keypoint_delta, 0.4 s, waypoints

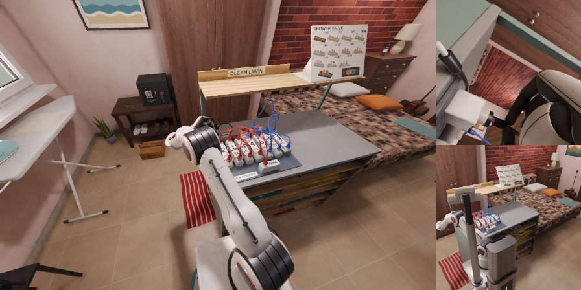R 8 565 757, 100 7 5, -4 -13 99, 0, tips 24 53 154, 26 79 156, 9 62 94, -14 58 84, -30 58 75. Base. Head -15 43. Camera 1542, 0 68 73, 100 0 0

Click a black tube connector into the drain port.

R500513498500501500500501500t505530482i507472480m500501496r499503496l500501498
